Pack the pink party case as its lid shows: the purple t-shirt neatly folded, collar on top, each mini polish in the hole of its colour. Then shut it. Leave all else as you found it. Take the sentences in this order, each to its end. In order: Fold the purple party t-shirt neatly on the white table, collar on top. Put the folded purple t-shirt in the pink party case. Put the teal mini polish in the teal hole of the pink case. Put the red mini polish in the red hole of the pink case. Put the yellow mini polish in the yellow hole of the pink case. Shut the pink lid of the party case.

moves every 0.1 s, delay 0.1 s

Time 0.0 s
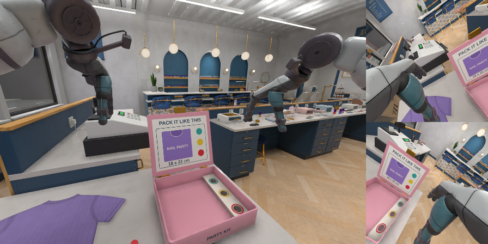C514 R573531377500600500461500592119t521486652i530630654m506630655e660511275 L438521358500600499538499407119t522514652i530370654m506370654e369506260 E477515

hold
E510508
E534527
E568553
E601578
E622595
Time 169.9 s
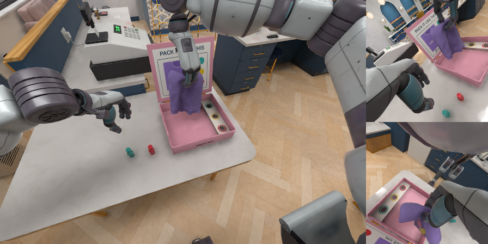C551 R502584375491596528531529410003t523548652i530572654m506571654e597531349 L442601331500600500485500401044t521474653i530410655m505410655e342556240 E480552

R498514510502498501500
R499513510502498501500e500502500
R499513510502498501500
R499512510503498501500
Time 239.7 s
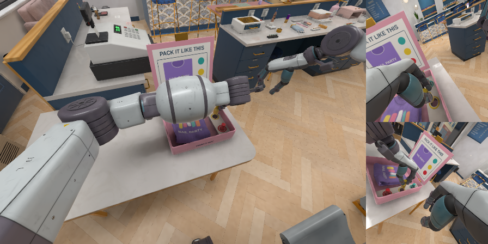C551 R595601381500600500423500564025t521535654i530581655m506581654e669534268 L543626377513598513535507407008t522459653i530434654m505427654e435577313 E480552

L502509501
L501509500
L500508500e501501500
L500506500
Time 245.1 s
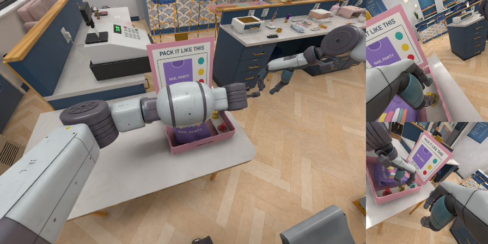C551 R595601381500600500423500564025t521535654i530581655m506581654e669534268 L542628376513598513535508407029t521467653i530417655m506417655e433577312 E480552

L492481496
L488482495500502501500t500502500i500498500m500497500
L484485492501504502500
L478486489502506503500t500502500i500497500m500497500
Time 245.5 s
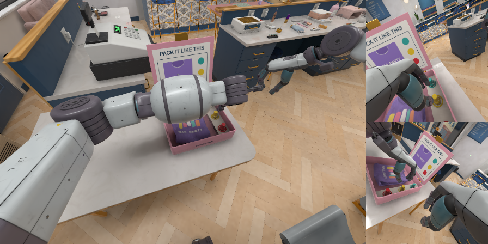C551 R595601381500600500423500564025t521535654i530581655m506581654e669534268 L538621374513598513533508406033t521469653i530415655m506415655e428574312 E480552

L471486486502506503500t500503500e466488495
L465486484501506502500i500498500m500498500e459487492
L461487482501506502500t500503500i500498500m500498500e455488488
L457489481501506502500i500498500m500498500e453489484
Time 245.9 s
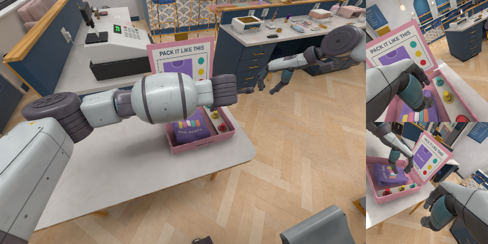C551 R595600381500600500423500564025t521535654i530581655m506581654e669534268 L526615369511598515525512404039t521472653i530413655m506412655e412569309 E480552

L455489480501506503500t501503500i500497500m500497500e451488481
L454490480501506503500e450488478
L455490480501507503500t500503500i499497500m500497500e451488475
L456490482501507503500t500502500e452488473
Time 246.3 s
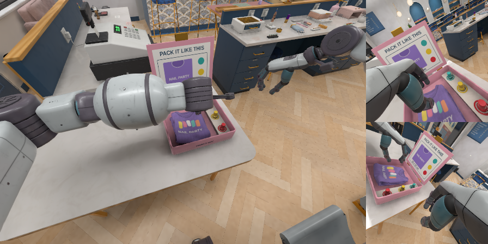C551 R595601381500600500423500564025t521535654i530581655m506581654e669534268 L508611361508598517516516403044t521474653i530410655m506409655e392565300 E480552

L458491483502506502500t500503500i500497500m500497500e455488472
L460492483502506501500e457489470
L461493483502506501500t500503500i500497499m500497499e458490467
L461492484502507501500m500498499e459489463
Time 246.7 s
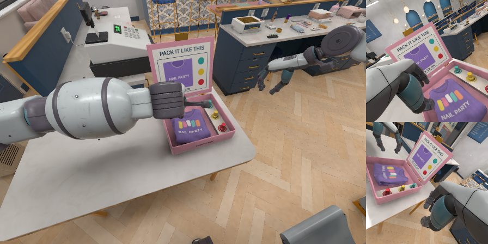C551 R595600381500600500423500564025t521535654i530581655m506581654e669534268 L491607353507598520506520402050t521477653i530407655m506406655e374560287 E480552

L462492485501507501500t500503500i500498500m500498500
L462493485501506501500t500503500i500498500m500498500
L463494485502506501500i500498500e466490459
L463494485502506501500t500503500i500497500m500497500e466488456
